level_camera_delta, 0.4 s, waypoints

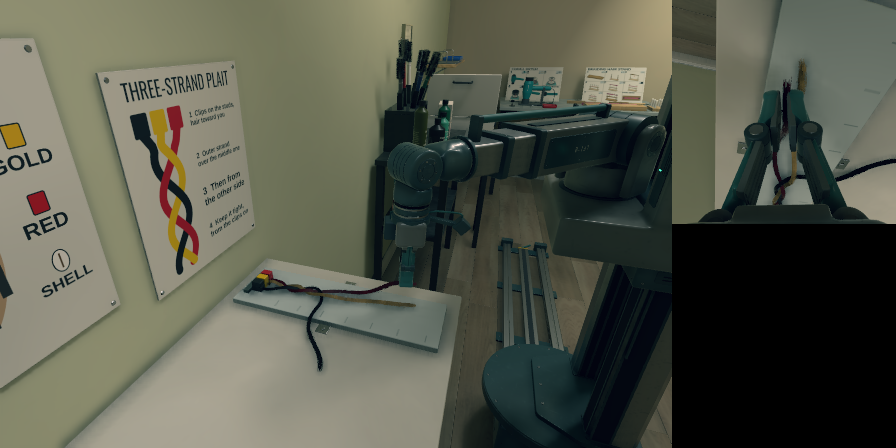R 129 423 630, -1 100 0, -10 0 -100, 5. Base. Camera 1271, -1 43 90, 100 2 0

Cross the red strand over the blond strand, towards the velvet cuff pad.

R437500383499590500495
